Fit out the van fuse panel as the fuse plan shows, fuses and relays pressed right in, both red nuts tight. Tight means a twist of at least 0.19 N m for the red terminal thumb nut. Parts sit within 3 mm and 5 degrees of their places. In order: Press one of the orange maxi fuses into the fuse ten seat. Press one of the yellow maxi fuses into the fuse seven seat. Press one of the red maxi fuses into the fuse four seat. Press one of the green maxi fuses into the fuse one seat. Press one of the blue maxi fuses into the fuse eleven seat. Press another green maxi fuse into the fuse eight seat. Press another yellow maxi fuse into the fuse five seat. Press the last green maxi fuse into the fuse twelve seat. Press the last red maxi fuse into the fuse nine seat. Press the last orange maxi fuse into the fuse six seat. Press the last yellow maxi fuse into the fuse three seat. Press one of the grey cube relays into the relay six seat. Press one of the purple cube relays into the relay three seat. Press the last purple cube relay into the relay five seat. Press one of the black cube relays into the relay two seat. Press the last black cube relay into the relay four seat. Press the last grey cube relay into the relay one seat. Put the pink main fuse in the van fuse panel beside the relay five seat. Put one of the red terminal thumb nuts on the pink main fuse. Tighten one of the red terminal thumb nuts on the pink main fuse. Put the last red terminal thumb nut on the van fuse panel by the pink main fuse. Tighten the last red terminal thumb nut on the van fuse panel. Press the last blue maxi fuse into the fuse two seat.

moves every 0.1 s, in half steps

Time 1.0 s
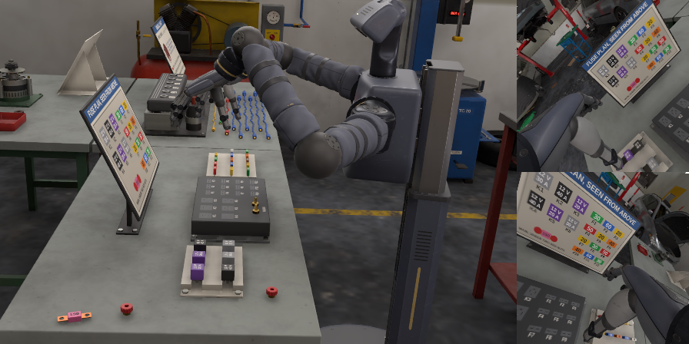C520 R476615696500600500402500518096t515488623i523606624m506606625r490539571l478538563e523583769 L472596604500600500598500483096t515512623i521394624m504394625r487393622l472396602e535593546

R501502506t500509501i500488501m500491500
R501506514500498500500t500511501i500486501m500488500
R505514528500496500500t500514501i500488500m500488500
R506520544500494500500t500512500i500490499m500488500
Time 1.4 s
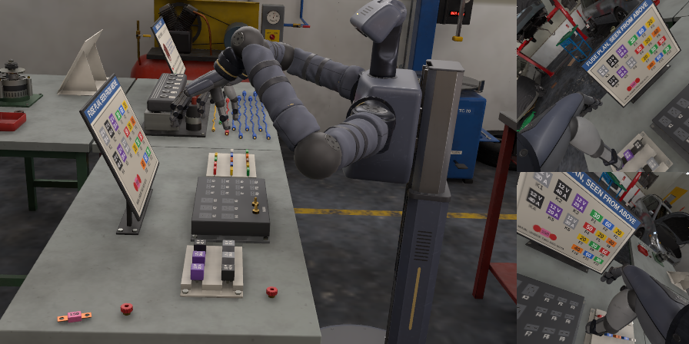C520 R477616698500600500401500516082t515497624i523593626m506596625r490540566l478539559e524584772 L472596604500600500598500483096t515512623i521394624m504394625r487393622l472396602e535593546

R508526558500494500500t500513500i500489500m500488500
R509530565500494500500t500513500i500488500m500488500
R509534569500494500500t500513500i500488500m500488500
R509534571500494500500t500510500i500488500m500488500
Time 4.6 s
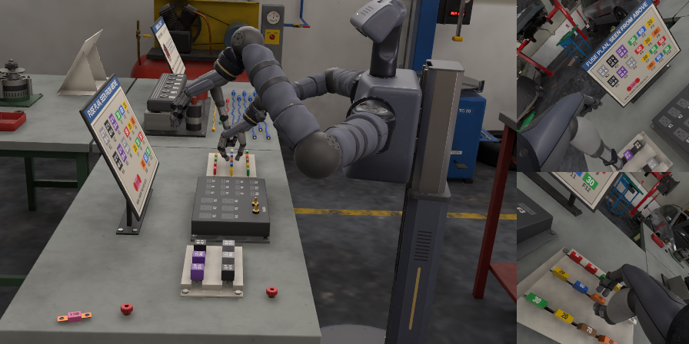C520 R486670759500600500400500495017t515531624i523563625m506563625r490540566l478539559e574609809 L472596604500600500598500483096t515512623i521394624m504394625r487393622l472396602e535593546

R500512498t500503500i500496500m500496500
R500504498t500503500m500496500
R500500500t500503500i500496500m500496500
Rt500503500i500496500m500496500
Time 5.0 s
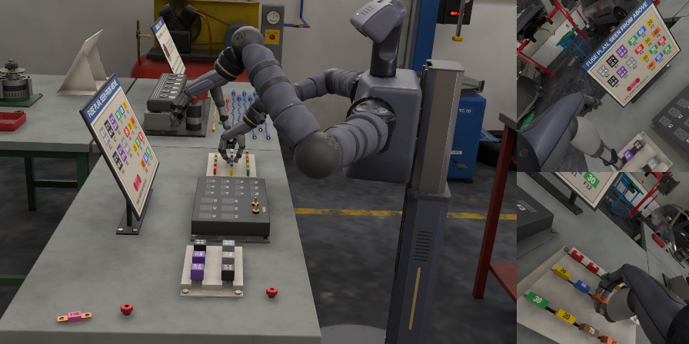C520 R486672759500600500400500495009t515534624i524559625m506558625r490540566l478539559e574610809 L472596604500600500598500483096t515512623i521394624m504394625r487393622l472396602e535593546

Rt500503500i500496500m500495500
R500496500t500502500i500496500m500495500
R500484500i500500499m500499499e500488502
R502466496t500507498i499499499m500498498r500500499l501501499
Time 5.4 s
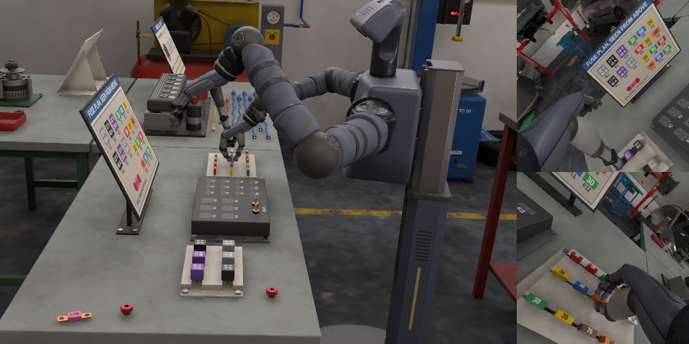C520 R486669759500600500400500495007t515534625i524556625m506556625r490540566l478539559e574609809 L472596604500600500598500483096t515512623i521394624m504394625r487393622l472396602e535593546

R506442479t501512496i499497498m500497497r500500497l501501497
R510428459m500496498
R517446430i499494499m500495498r500500497l501500497
R523472407r500500497
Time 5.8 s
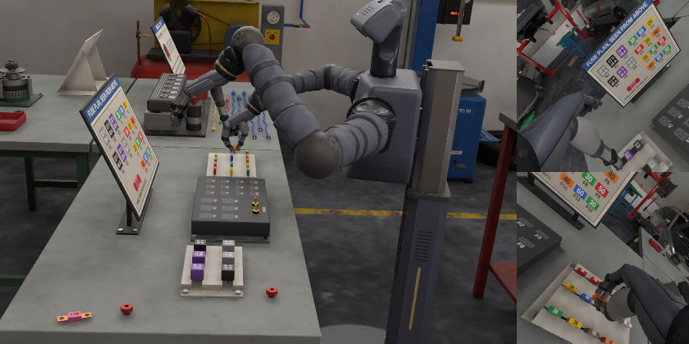C520 R488658750500600500400500495005t515537624i523557625m506556625r490540563l479540556e570606809 L472595604500600500598500483096t515512623i521394624m504394625r487393622l472396602e535593546

R526490397i499494498m499494497l500500498
R526498395r500500497l500500498
R525500393e417512458
R525500393m500495498r500501497l500501498e410508445
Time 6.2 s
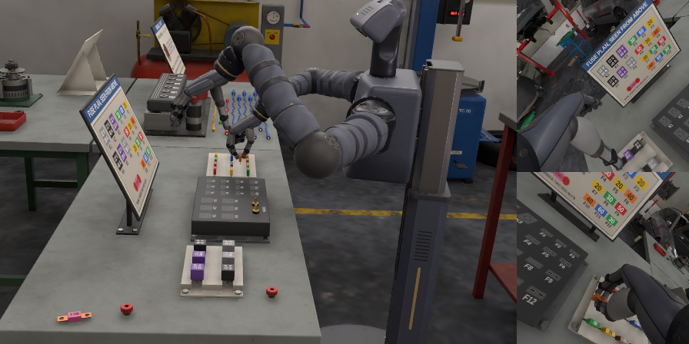C520 R494656725500600500400500495005t515536624i523556625m506556625r490540559l479540553e554609802 L472595604500600500598500483096t515512623i521394624m504394625r487393622l472396602e535593546

R526500395
R527502395
R527500395r500501498l500501499
R526500395
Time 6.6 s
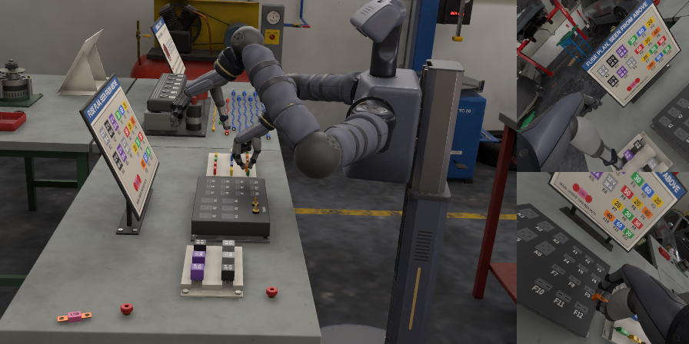C520 R499656702500600500400500495005t515536624i523556625m506556625r490541557l478541552e535612786 L472596604500600500598500483096t515512623i521394624m504394625r487393622l472396602e535593546

R524500399
R525500405r500502499l500501499
R520502420
R516504436e465494431
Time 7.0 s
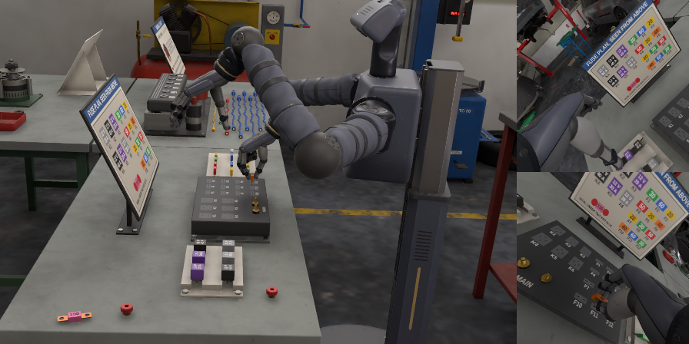C520 R504657682500600500400500495005t515536624i523556625m506556625r490543556l478542551e521614766 L472596604500600500598500483096t515512623i521394624m504394625r487393622l472396602e535593546

R512508459e477484454
R506510477e487486475
R501512490e495494490
R502510498
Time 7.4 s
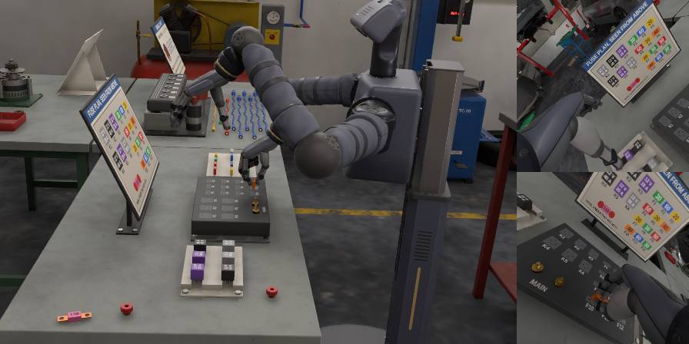C520 R505659678500600500400500495005t515536624i523556625m506556625r490543556l478542551e518612759 L472596604500600500598500483096t515512623i521394624m504394625r487393622l472396602e535593546

hold
hold
R500500500
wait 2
R498506500500498500500
R494512499500496498500
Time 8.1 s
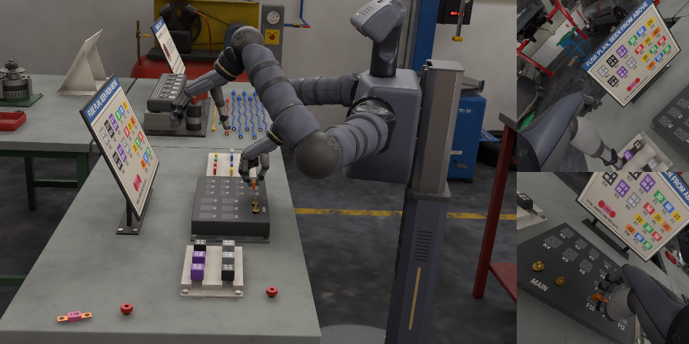C520 R505660677500600500400500494005t515536624i523556625m506556625r490543556l478542551e518612759 L472596604500600500598500483096t515512623i521394624m504394625r487393622l472396602e535593546

R496514498
R498514500
R500510500
hold
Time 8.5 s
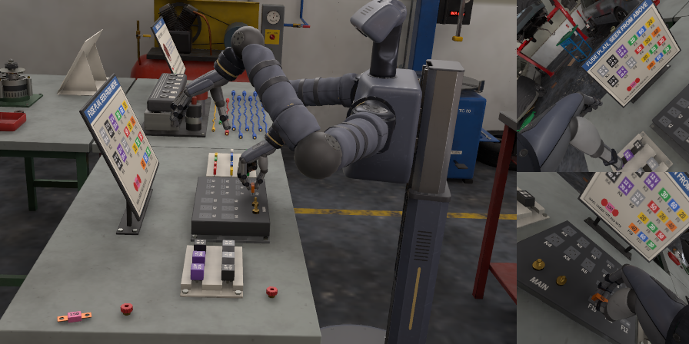C520 R504662677501600500400501493004t515537624i523556625m506556625r490543556l478542551e518613760 L472595604500600500598500483096t515512623i521394624m504394625r487393622l472396602e535593546

hold
hold
R500510502t502517494i499492497m499491496r499500501l501499501
R500518502t503527488i498487495m499486493
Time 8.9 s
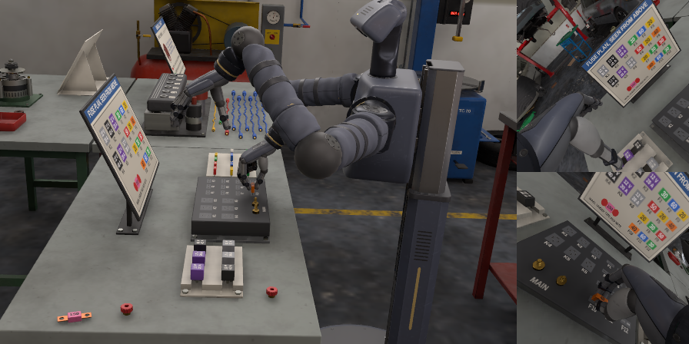C520 R504663677501600500400501493004t515537624i524556625m506556625r490543556l478542551e518614760 L472596604500600500598500483096t515512623i521394624m504394625r487393622l472396602e535593546

R500524502t503528487i497486494
R502524502r500500499
R502526502l500500499
R500524502
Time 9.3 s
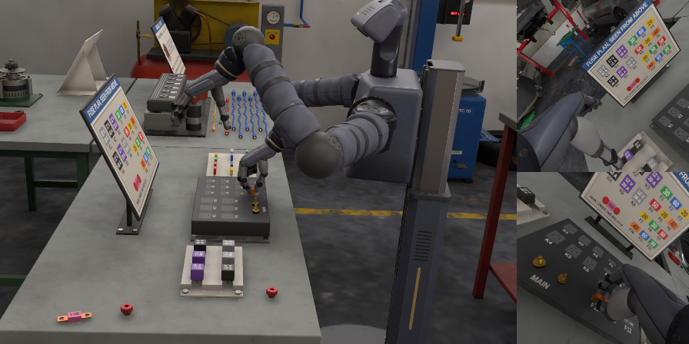C520 R504665677500600500400500493003t515537623i523556625m507555624r490543556l478541552e518615760 L472595604500600500598500483096t515512623i521394624m504394625r487393622l472396602e535593546

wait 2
R500520502502500498500
hold
R500518502t503521491i498490496m499490495
R500508502t501507498i500497499m500496499
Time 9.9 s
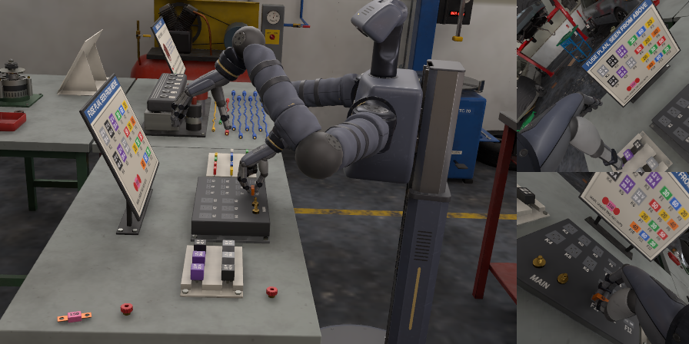C520 R504665677500600500400500493003t515537623i523555625m507555624r490543556l478541551e518615760 L473595604500600500598500483096t515512623i521394624m504394625r487393622l472396602e535593546

R500498502t500499500i500501500m500501500
R500496500t500498500i500502500m500502500
R500494500t500498500i500503500m500503500
R500482502t500497500i500504500m500504500
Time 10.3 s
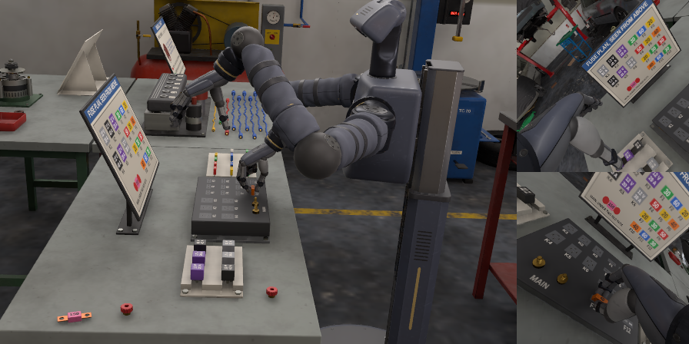C520 R504664677501600500400501493009t515534624i523558625m507557625r490543556l478541551e518614760 L472596604500600500598500483096t515512623i521394624m504394625r487393622l472396602e535593546

R499470510t500494500i500506500m500507500r500498504l500499503
R490466535i500505500m500506500r500499504
R480470562i501504501r500498507l501498506
R474480583m499502501l501499503
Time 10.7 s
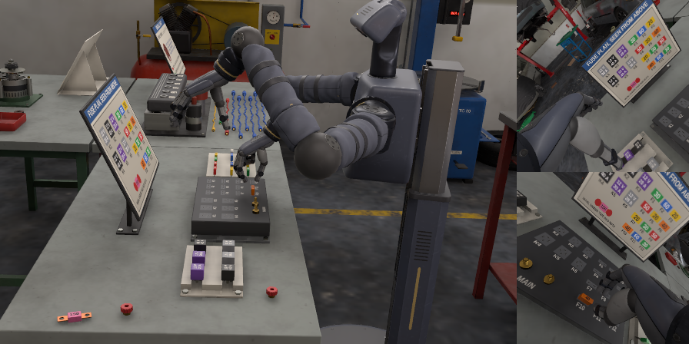C520 R502658684500600500400500493021t515528624i523564625m507564625r490541560l478540554e521609767 L472596604500600500598500483096t515512623i521394624m504394625r487393622l472396602e535593546

R471492593r500500504
R470500596500502500500t500500501r500500502l500500502
R470500596r500500502l500500503
R470500596r500500502l500500502
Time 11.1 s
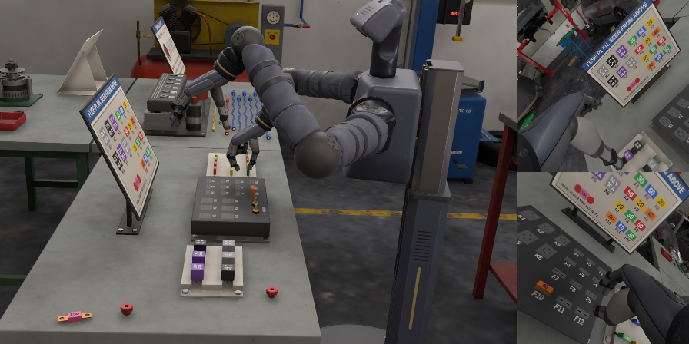C520 R495657705501600500400501494022t515528624i524565626m506565626r490540564l478539558e534607787 L472596604500600500598500483096t515512623i521394624m504394625r487393622l472396602e535593546

R470500596l501500502
R469500594r500500501
R471500591
R476504579500502502500
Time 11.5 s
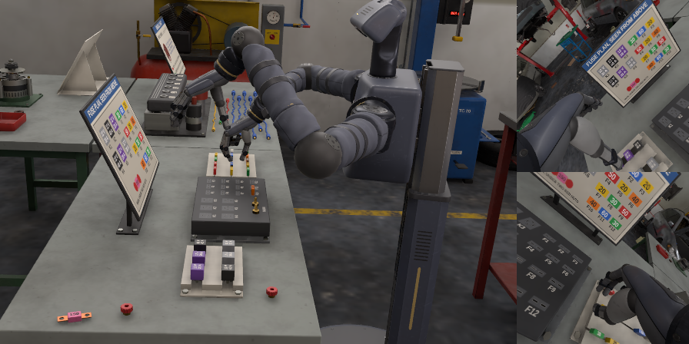C520 R489657726501600500400501494022t515528625i524565626m506565626r490540566l479539560e550605800 L472595604500600500598500483096t515512623i521394624m504394625r487393622l472396602e535593546

R480506562
R486512542
R492514523
R497514508
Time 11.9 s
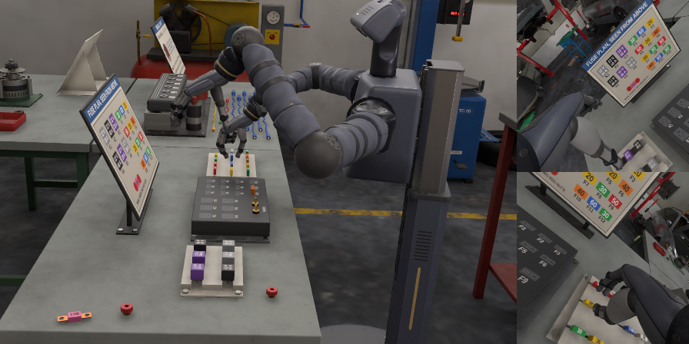C520 R486659736500600500400500495022t515528625i524565626m506565626r490540566l479539560e557605804 L472596604500600500598500483096t515512623i521394624m504394625r487393622l472396602e535593546

R500510500
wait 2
R500500500
hold
R500502500
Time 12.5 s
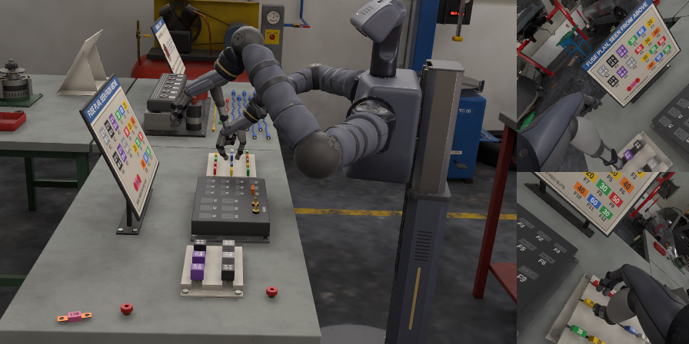C520 R486660736500600500400500495022t515528625i524565626m506565626r490540566l479539560e557606804 L472596604500600500598500483096t515512623i521394624m504394625r487393622l472396602e535593546

R502512502
R504524502
R502538504
R502548502t500501500i500499500m500499500
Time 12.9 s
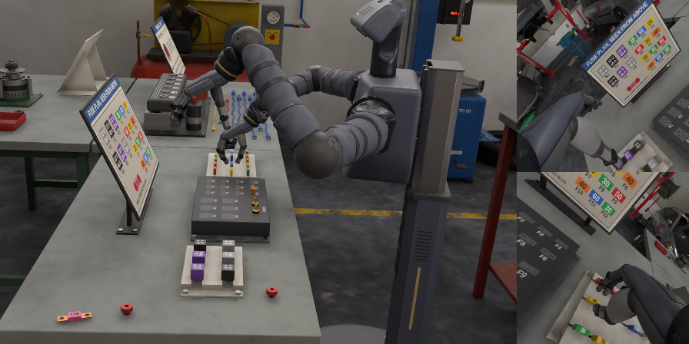C520 R486665736500600500400500495022t515528625i524565626m506565626r490540566l479539560e558608804 L472596604500600500598500483096t515512623i521394624m504394625r487393622l472396602e535593546

R502540500t500506499i499497499m500497499r500500499l500500499
R500526500t500504500i500496500m500496500r500499500l500499500
R500512500t500505500i500495500m500495500l500499500
Rt500504500i500496500m500495500l500500501
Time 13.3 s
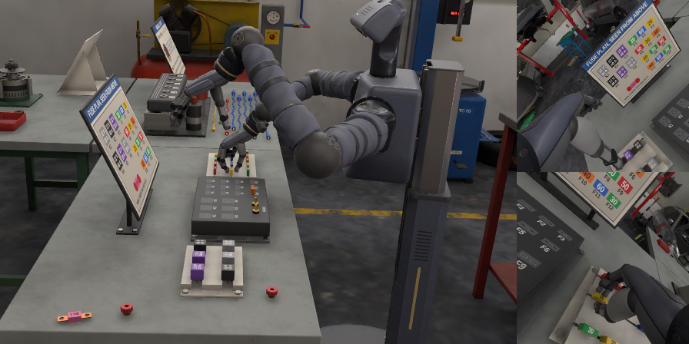C520 R487672736500600500400500495013t515533624i524561626m506561626r490540566l479538559e557611803 L472596604500600500598500483096t515512623i521394624m504394625r487393622l472396602e535593546

R500500500t500505500i500494500m500494500
Rt500505500i500495500m500495500r500501500l500501500
Rt500501500i500495500m500495500
R500498500t500504499i499498499m500498499
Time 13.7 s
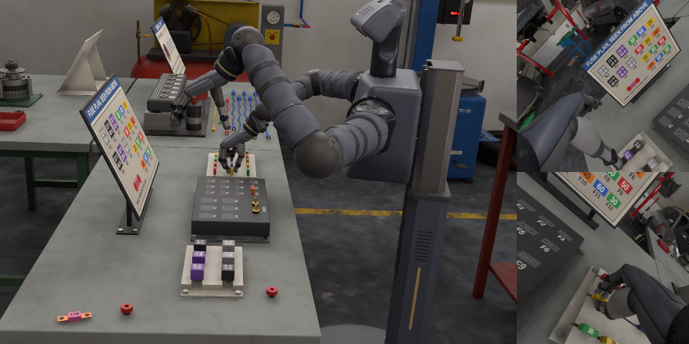C520 R486672736500600500400500495006t515535625i524557626m506557626r490540566l479539560e557611803 L472596604500600500598500483096t515512623i521394624m504394625r487393622l472396602e535593546

R502484500t501509497i499497498m500497498r500500498l500500498
R502466498t501514495i499496498m500496497r500500497l501500497
R502442482
R506428459i499494498m500494497r500500497l501501497
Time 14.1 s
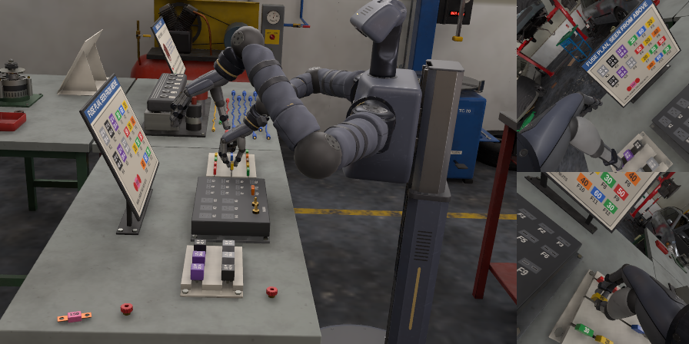C520 R487664735500600500400500495005t515537624i524557626m506557626r490540564l479539557e557608803 L472596604500600500598500483096t515512623i521394624m504394625r487393622l472396602e535593546

R509444429i499493498r500500497
R511472406t501511497m499493497l500500498
R513490394r500500497l500500498
R515498392
